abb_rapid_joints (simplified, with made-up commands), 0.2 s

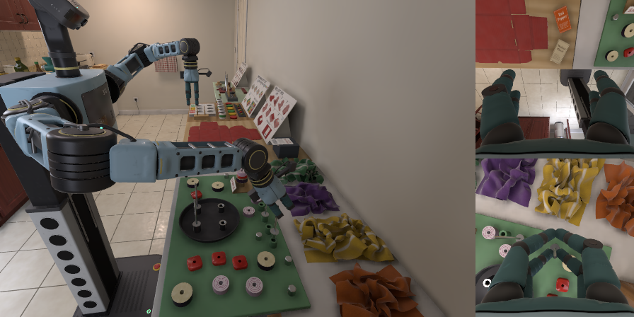R joints 98 52 -109 77 -88 48 -78, 655 -317 1016, 49 13 -86, 25 -97 0, 0, tips 19 -5 131, 19 8 131, -19 9 131, -19 -9 131. L joints 143 68 -124 114 113 -98 131, 402 304 1170, 0 0 -100, 0 -100 0, 112, tips 19 66 131, 19 -66 131, -19 -66 131, -19 66 131. Torso joints 759. Base. Camera 455 -787 1444, 13 87 -48, 99 -14 2
T_ROB_R: MoveAbsJ [97.9,52.4,-109.0,77.2,-88.3,48.5,-78.4], v10, fine, tool0;
T_ROB_R: g_MoveTo 0.0;
T_ROB_R: Set_thumb [18.6,-5.0,130.7];
T_ROB_R: Set_index [18.6,7.8,130.6];
T_ROB_R: Set_middle [-18.6,9.4,131.0];
T_ROB_R: Set_ring [-18.6,-9.4,130.9];
T_ROB_L: MoveAbsJ [143.3,68.3,-123.7,113.5,113.0,-98.3,131.3], v10, fine, tool0;
T_ROB_L: g_MoveTo 111.7;
T_ROB_L: Set_thumb [18.6,66.1,131.0];
T_ROB_L: Set_index [18.6,-66.1,131.0];
T_ROB_L: Set_middle [-18.6,-66.1,131.0];
T_ROB_L: Set_ring [-18.6,66.1,131.0];
Set_torso [758.7];
Set_base [0.0,0.0,0.0];

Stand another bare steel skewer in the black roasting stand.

T_ROB_R: MoveAbsJ [100.7,54.6,-110.2,82.6,-89.8,50.0,-74.9], v150, fine, tool0;
T_ROB_R: Set_thumb [18.6,-3.1,129.2];
T_ROB_R: Set_index [18.6,3.5,128.7];
T_ROB_R: Set_middle [-18.6,4.4,129.2];
T_ROB_R: Set_ring [-18.6,-4.4,129.2];
T_ROB_L: MoveAbsJ [143.2,68.3,-123.8,113.6,112.9,-98.2,131.3], v10, fine, tool0;
Set_base [-0.1,-0.2,0.0];
